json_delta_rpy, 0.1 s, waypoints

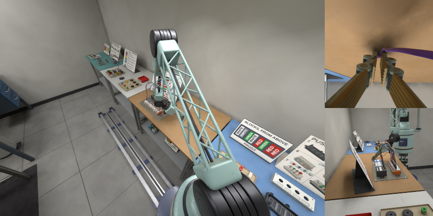R 683 -280 29, -16 -72 -67, 98 -22 0, 8. Base. Head -20 44. Camera 57 182 861, 67 -25 -70, -34 -94 0

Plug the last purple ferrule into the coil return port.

{"arm": {"position": {"x": 1.6, "y": -2.2, "z": 26.8}, "rotation": {"roll": 0.1, "pitch": -0.1, "yaw": 0.1}, "grip": 0.00}, "head": {"pan": 0.6, "tilt": -0.2}}
